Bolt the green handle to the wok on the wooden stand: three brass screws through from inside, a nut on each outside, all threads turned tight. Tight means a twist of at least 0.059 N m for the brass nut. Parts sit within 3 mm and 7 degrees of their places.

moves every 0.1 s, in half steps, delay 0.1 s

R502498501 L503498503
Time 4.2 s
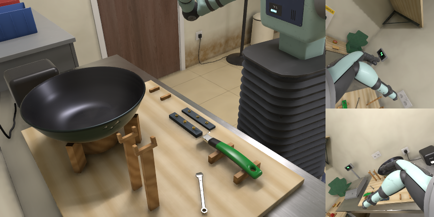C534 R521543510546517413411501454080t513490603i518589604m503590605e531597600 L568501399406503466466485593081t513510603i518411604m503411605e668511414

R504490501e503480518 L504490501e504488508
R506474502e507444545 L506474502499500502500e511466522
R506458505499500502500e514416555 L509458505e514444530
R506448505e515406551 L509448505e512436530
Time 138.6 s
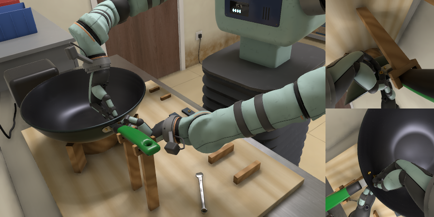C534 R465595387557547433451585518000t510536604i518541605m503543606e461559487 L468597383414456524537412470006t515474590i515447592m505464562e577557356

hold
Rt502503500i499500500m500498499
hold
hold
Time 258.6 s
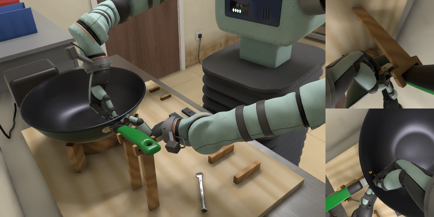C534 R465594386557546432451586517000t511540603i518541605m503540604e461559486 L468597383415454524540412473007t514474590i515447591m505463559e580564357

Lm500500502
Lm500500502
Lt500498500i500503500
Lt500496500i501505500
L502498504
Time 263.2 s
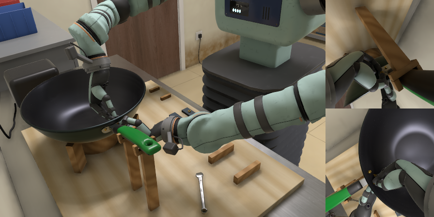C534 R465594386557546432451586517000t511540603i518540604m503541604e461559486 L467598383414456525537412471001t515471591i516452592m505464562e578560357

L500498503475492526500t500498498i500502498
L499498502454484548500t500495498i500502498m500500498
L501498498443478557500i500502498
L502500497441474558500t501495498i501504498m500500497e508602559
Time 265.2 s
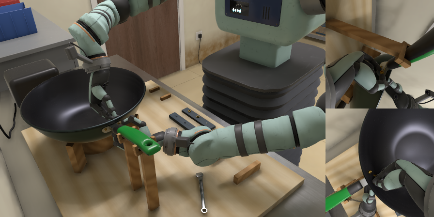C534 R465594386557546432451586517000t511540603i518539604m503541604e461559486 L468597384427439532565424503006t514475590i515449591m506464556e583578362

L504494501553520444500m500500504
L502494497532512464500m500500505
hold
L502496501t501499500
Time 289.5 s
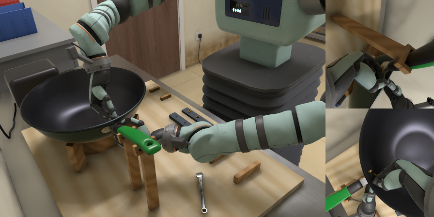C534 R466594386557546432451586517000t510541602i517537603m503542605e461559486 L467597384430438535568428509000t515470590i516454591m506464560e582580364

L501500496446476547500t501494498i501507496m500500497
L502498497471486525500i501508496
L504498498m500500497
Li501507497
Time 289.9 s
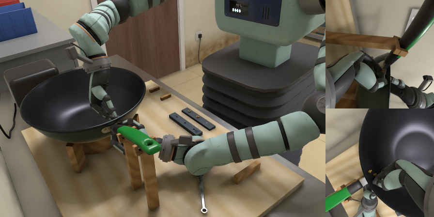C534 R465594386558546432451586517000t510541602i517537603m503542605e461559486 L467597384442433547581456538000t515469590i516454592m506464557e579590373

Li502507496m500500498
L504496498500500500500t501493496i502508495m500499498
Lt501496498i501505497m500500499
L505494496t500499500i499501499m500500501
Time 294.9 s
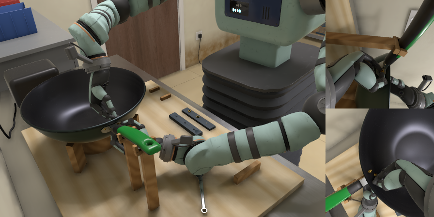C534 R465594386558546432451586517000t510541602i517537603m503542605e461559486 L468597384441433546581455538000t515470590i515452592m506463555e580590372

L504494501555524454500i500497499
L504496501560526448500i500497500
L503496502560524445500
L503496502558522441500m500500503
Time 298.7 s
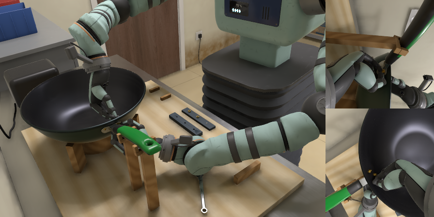C534 R465594386558546432451586517000t510541602i517537603m503542605e461559486 L467598384442434547581456539000t513468589i517455592m506464555e580591373

L505494496508504496500t500503500i501498500
L505492496531514476500t500504500i501497500
L505492496554522456500t500505500i500493499m500500502
L505492496563524447500t501503501i499492500m500500504
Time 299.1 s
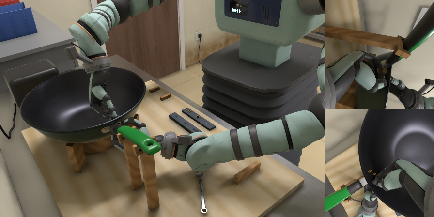C534 R466594386558546432451586517000t510541602i517537603m503542605e461559486 L468597385437434541577441526000t514471589i519453592m505463556e581589371

L505494496563524445500i497492500m500500505
L503496502561524441500i497498500m500500504
L503496500553522445500i498501500
L502496497531512466500
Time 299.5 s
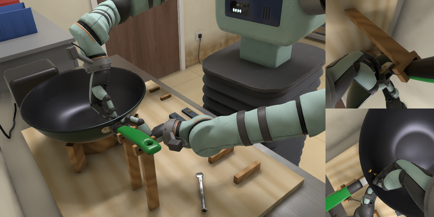C534 R466594386557546433451586517000t510541602i517537603m503542605e461559486 L467597384416452525542413475007t515474590i516446592m505464561e579564358

Li499502500m500500501
hold
hold
L502500501t500498500i500503500
Lt500496500i501505500
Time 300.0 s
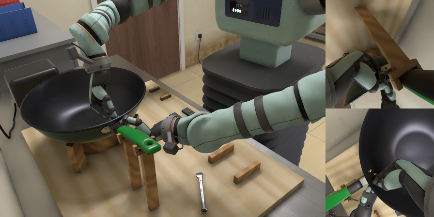C534 R466594386558546433451586517000t510541602i517537603m503542605e461559486 L467597384414456525537412471006t515474590i515448592m505464562e578560357

Li501505500
Lt500497500i501505500
Lt500502500i500505500
L502498501496498505500t500501500
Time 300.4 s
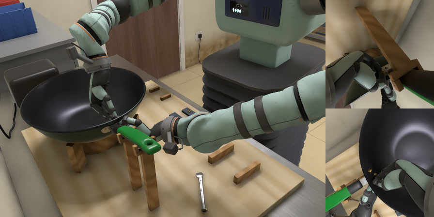C534 R466594386557546433451586517000t510541602i517537603m503542605e461559486 L467598384414456525537412471000t515471591i516453592m505464562e578560357

L499500502476492525500t500497498i500502498m500500499
L499500502454484548500i501502497m500500498
L500500497443478557500t500494498i501504498m500500497
L501500496439474557500i501505498
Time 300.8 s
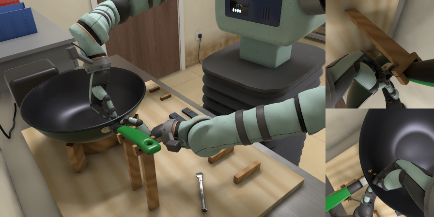C534 R466594386557546433451586517000t510541602i517537603m503542605e461559486 L467597384422445529554417489000t515471590i516455591m506464561e581573360

L501498496439472554500m500500497
L500496497442474549500t501495498i501507496
L501496498464484530500t501494498i501508496m500500497
Lt501494497
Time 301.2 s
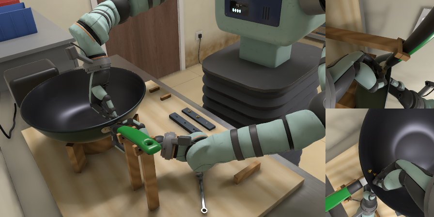C534 R465594386558546432451586517000t510541602i517537603m503542605e461559486 L467598384440434545580450534000t514470590i516454592m506464558e580589371

Lt501493497i502509495m500500498
Lt501493496m500500498
Lt501492496i502510494
hold
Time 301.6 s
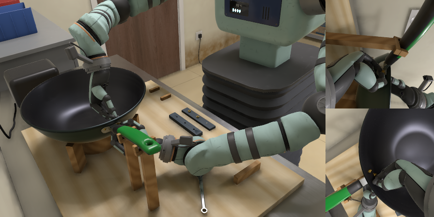C534 R465594386558546433451586517000t510541602i517537603m503542605e461559486 L467598384441434546581456539000t514469590i515454592m506464555e580590373

Lt501494497i501508496m500499499
Lt500498499i500503499m500499500
L504494501t500501500i499500500m500500501
Lt500502500i500499500
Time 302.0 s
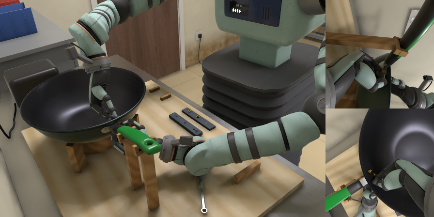C534 R465594386558546432451586517000t510541602i517537603m503542605e461559486 L467598384441433546581456539000t514469590i515454593m506463554e580590373

L503494502505502496500t500503500i500498499
L503494502527512478500t500504500i500498499
L504496501552522459500t500504500i499495499m500500501
L504496501560524451500t500502500i499495499m500500504
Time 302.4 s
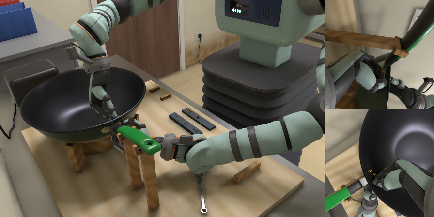C534 R466594386558546432451586517000t510541602i517537603m503542605e461559486 L468597384437434541577442526003t514472590i515451592m506463555e582586368

L503494502561524446500m500500505
L503494502559524442500i500499500m500500505
L503496500553522444500
L502496497532514464500
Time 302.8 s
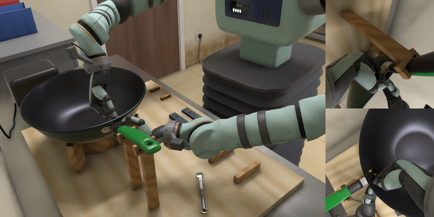C534 R466594386557546432451586517000t510541602i517537603m503542605e461559486 L468597384418449526547414480006t514474590i515446591m506464561e579565358

Li500501500m500500501
hold
hold
R502500501i499497498
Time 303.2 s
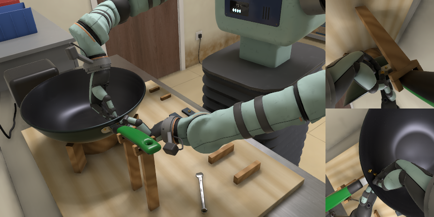C534 R466594386558546432451586517000t510541602i517537603m503542605e461559486 L467597383414456524537412470006t514474590i515447592m506464562e578560357

R498498503t503504498i500501499m501499498
R495496506t503494501i500508502m501504500
R493494510t503487502i501513502m500508500
R490492510t502486503i501513503m500508501 L502496504
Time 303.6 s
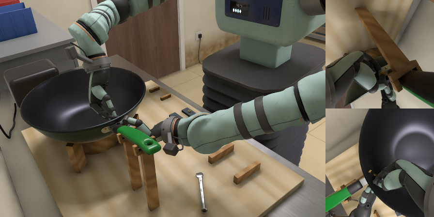C534 R465594387558546433451586517000t510541602i517539603m503544605e461559486 L468597383414456525537412470006t514474590i515447591m506464562e578560357

R491492508
Rt502493502i500505501
hold
hold
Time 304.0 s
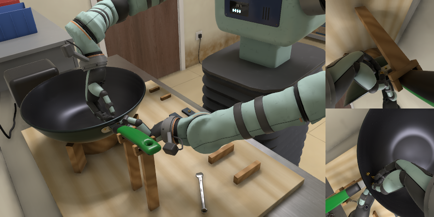C534 R463594388557546433451586517010t512528604i518551605m503551606e460558487 L467597383414456525537412470006t514474590i515447591m506464562e578560357

R504498498t500506500i500496500m500494500
R505498496500502500500
R507498498500504500500i500496500m500494499
R507498498500504500500t500506499i500495500m500494499
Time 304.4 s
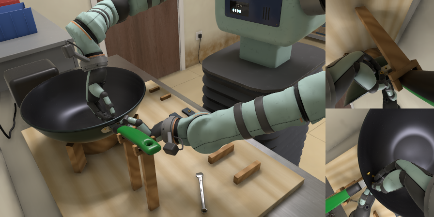C534 R464594387557546432451586518004t513531605i518549605m503548606e461558487 L467597383414456525537412470006t514474590i515447591m506464562e578560357

Rt500504500i500495500
R502498501i500495500
Rt500504499i499497499
Rt501511496i499493497m501497499
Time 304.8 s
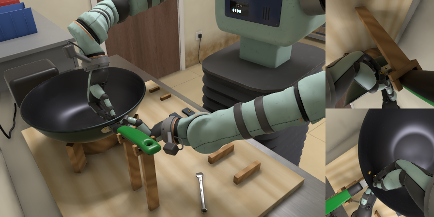C534 R464594387556546431452586519000t513535605i518544606m503542605e461558486 L467597383414456525537412470006t514474590i515447591m506464562e578560357

Rt501509497i499494498
Rt501505499i500497499m500498500
Rt501504499
Rt501503499
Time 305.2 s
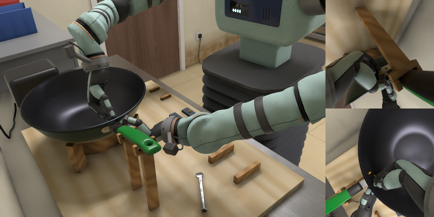C534 R464594387556546431452586519000t512537605i518544606m504542605e461558486 L467597383414456525537412470006t514474590i515447591m506464562e578560357

Rt500497500i500504501m500504500
hold
Rt500496500i500504501m500504500
Ri500504501m500503500
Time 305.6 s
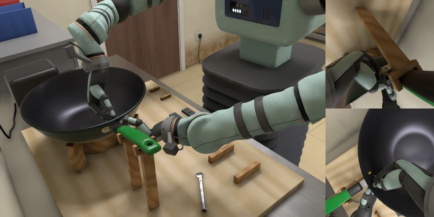C534 R464594387556546431452586519000t512535605i518546606m503544605e461558486 L467597383414456525537412470006t514474590i515447591m506464562e578560357

hold
hold
Ri500502500
hold
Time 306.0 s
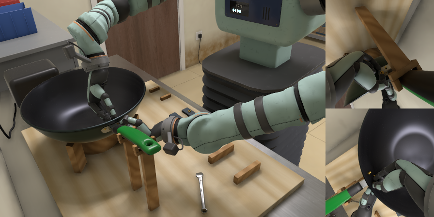C534 R464594387556546431452586519004t512532605i518550607m503547605e461558486 L467597383414456525537412470006t514474590i515447591m506464562e578560357

Ri500501500
Ri500499500
hold
Ri500501500
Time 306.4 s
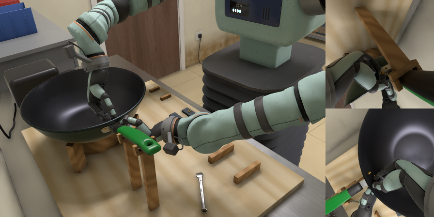C534 R464594387556546431452586519004t512532605i518550607m503547605e461558486 L467597383414456525537412470006t514474590i515447591m506464562e578560357

Ri500501500
Rt500503499i500498499m500497498
Ri500496498
Ri500496499
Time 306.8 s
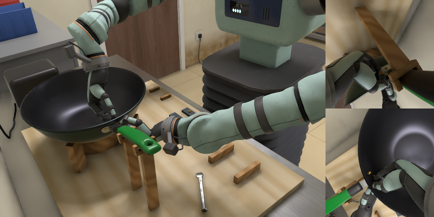C534 R464594387556546431452586519002t512533604i518549607m503546605e461558486 L467597383414456525537412470006t514474590i515447591m506464562e578560357

Ri500496499
Ri500497499
Ri500498499
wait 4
R504498501 L500496500500502500500
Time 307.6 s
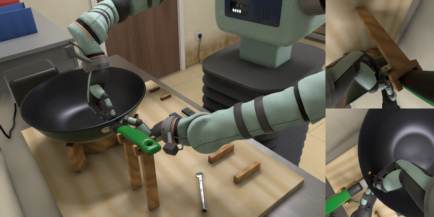C534 R464594387556546431452586519000t512535604i518545605m503544604e461558486 L467597383414456525537412470006t514474590i515447591m506464562e578560357

R506500499 L500496497500504500500
R504500498 L501496498500504500500
hold
R504498498m500500501
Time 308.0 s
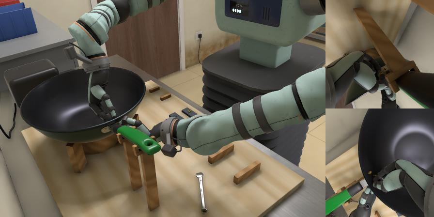C534 R465594386556546431452586519000t512535604i518545605m503544603e461558486 L467597383414456527536412469006t514474590i515447591m506464562e576558357

Rm501500501 L502496501
R507500498
Rm501502502
Rt501500500
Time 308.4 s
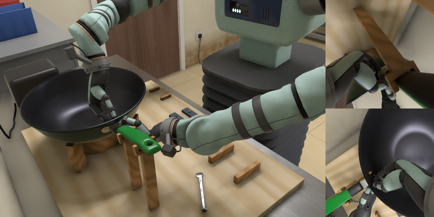C534 R465594386556546431452586519000t512534604i518545605m504542603e461558486 L467597383414456527536412469006t514474590i515447591m506464562e576558357

Rt501501500m499505503
Rm499507503
Rm498508503
Rt501502500
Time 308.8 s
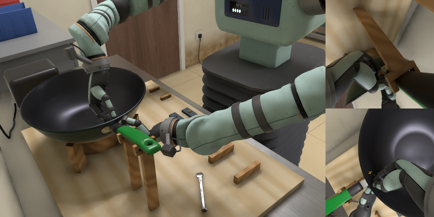C534 R465594386556546431452586519000t513534604i518545605m504542603e461558486 L467597383414456527536412469006t514474590i515447591m506464562e576558357

Rm498508504
hold
hold
hold
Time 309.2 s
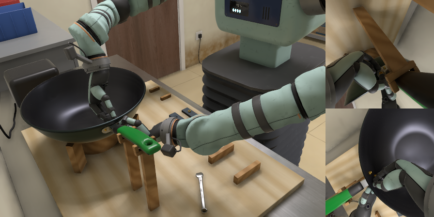C534 R465594386556546431452586519000t513535604i518545605m503543603e461558486 L467597383414456527536412469006t514474590i515447591m506464562e576558357

Rt500499500m501501501 L502498501t500496500i500505500
hold
hold
Rt500500499m501503502 Lt500502500i500505500
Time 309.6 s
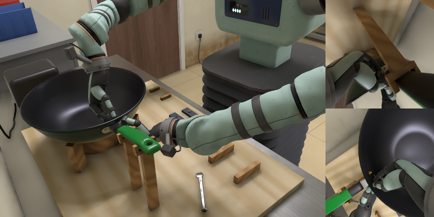C534 R465594386556546431452586519000t513534604i518545605m504543603e461558486 L467597383414456527536412469002t514471590i515451592m506464562e576558357

Rt500501499 Li501505500
Rt500502498m500504503 L502498501495498504500i501505500
Rm499505503 L500498503475492526500t500498499i500501499
Rt500503499m499506503 L502498501457484550500t501495499i500502498m500500499
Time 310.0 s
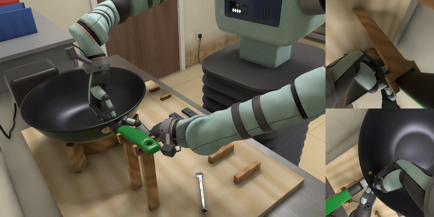C534 R465595386556546431452586519000t513534604i518545605m504543603e461558486 L467597383415455527537412471001t514473590i516455592m506464562e576559357

Rt500502500m498507503 L502500497445478559500t501494498m500500497
Rt500500501m498508504 L501500496441474558500t501494498i501505497
L501500496439472557500t500494498i501506497m500500497
L501500498444474550500t500493497i501507496m500500497
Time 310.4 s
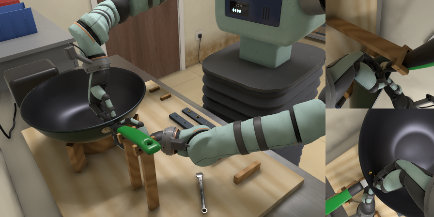C534 R465594386556546431452586519000t513535603i518545605m503544603e461558486 L467597383432437538571430511000t515471590i516454592m506463560e581580365

Rm500507503 L503500500466484532500
Rm501507503 L503498500489494511500t500492496i502508495m500500497
L503498500i502507496
Rm501507503 Lt500495498i501505498m500500497
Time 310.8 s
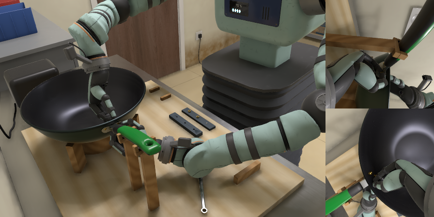C534 R465594386556546431452586519000t513534604i518545605m503544603e461558486 L467597383443434548582456536000t515471591i516454592m506463556e578588371

Rm501505503 Li499505497
Rt501501500m500504503 Li499504498
Rt501502500m499502502 L503494500t501499499i501501499m500500501
Rm499501502 L504494501t500501500i501500500
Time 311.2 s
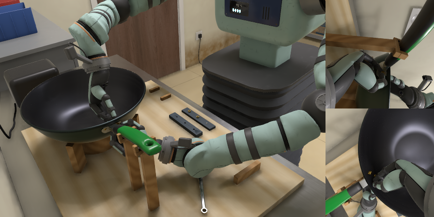C534 R465594386556546431452586519000t513534604i518545605m504545604e461558486 L467597383443433548582455536000t514471590i516455592m506463554e578588372

Rm499501501 Li501499500
Rt500503499m499501501 L503494500505502496500t500503500i501498500
L504494501528512476500t500503500i500497500
L504494501551522456500t500504500i501495500
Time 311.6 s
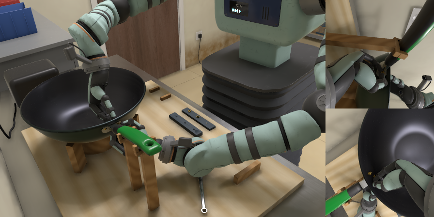C534 R464595386556546431452586519000t513535604i518545605m503543604e461558486 L467597383442433547582454535000t514472590i517454592m506463555e579588371

Rt499499500m501499499 L506496499560526448500t500501500i501496500
Rt499498500i499499499 L506496502560526445500i500495500m500500503
Rt499497500i499498499m501498498 L505494504556524440500i498497500m500500505
Rt498497500m501498498 L503494502549520442500m500500505
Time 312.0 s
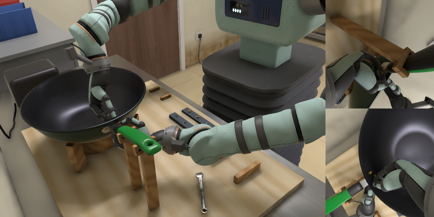C534 R465595386556546431452586519000t513534604i517544604m504544604e461559486 L467597383423444530556418488006t514474590i518448592m506464556e579568359

Ri500497499m501498498 L504496498528512466500i498500500m499500504
Rt499500501m500497499 L502496497509504489500m499500503
hold
Lm500500501
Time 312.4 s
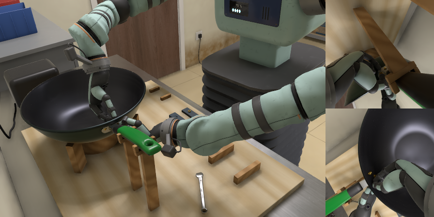C534 R465595386556546431452586519000t513533604i517542604m504544603e461559486 L467597383414456527536412469006t514474590i515447592m505464561e576557357

Rt500503499i500501500m499500500
Rt500504498
Rt501505498m499500501
Rt501505497
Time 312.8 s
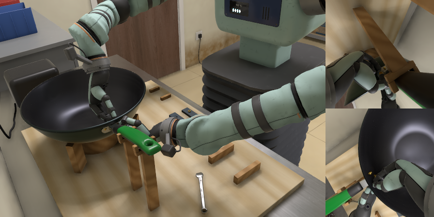C534 R465595386556546431452586519000t513534604i517544604m503544604e461559486 L467597383414456527536412469006t514474590i515447592m505464562e576557357

Rt501505498m501499500
Rt500503499 Lt500496501i500505500
L502498501
Rt499497502i500499500 Lt500496500i500505500
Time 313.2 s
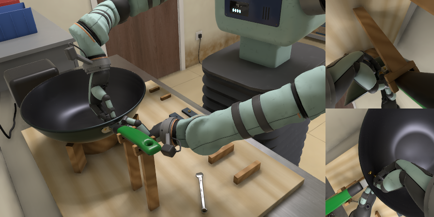C534 R465595386556546431452586519000t513537603i517544604m503544604e461559486 L467597383414456527536412469005t514473590i515448592m505464562e576557357

Rt499496502m500499499 L503498502t500497500i500505500
Rt499496502m500498498 Lt501502500i501505500
Rt499494502 L502498501i501505499
Rt499493502 L500498503486496515500t501497498i501503498
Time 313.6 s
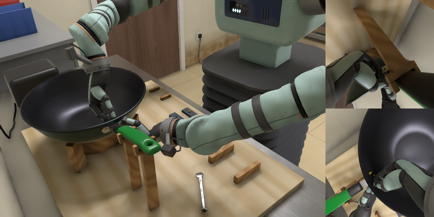C534 R465595386556546431452586519000t513536604i518544604m504544604e461558486 L467597383414456527536412469000t514471591i515454592m505464562e576558357

Rt499492502 L499498502464486540500m500500498
L501498498450480555500t500493498i500502499m500500497
Rt501503499m500501502 L502498497443476557500t500494498i500503499
Rt502506498 L502498497441474558500m500500497
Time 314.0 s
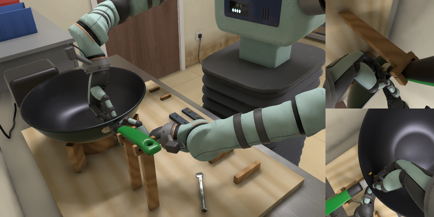C534 R464595386556546431452586519000t512532605i517544604m504543603e461559486 L467597383425443532558419493000t515471591i516455591m505464560e580573361

Rt502507497m500501502 L501498498439472557500
Rt502507497 L503498500453478542500m500500498e482550549
L504498501477490520500
Rt501504499m500501500 L504498501495496506500t500495497i501504498
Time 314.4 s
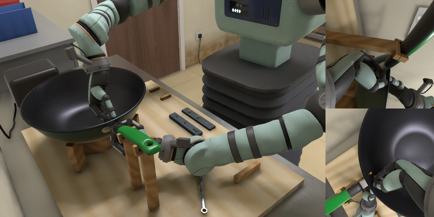C534 R465595386556546431452586519000t513535603i518544604m504544604e461558486 L467597383442434547581453534000t516471591i516455592m505464558e579588371

Rt501503500
hold
Rt501501501 Lt499496497m500500501
Lt499498499i500502499
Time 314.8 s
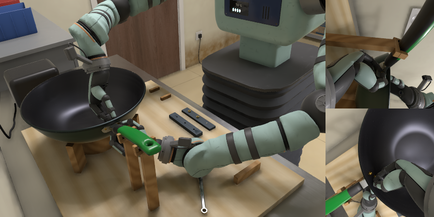C534 R465595386556546431452586519000t513536604i518545605m504545604e461558486 L467597383443433548582456536000t516471591i516455591m505464557e579589372

Rt501499501 L506496499t500501500i499500500m500500499
Rt501498500 L506494499i500499500m500500499
L504494501t500502500i500498500
Rt501497499 L504496501515508487500t500503500i500497500
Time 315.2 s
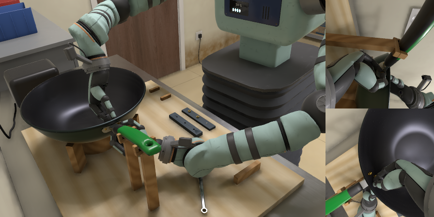C534 R465595386556546431452586519000t513535605i518545605m504545604e461558486 L467597383443433548582456536000t516472591i516454592m505464557e579589372

Rt501497499 L504496501542520464500t500504500i500496500
L505494504558524451500t500502500i499495500m500500502
L505494504560524445500m500500504
Rt500500501 L505494504557524443500t499499499m500500504
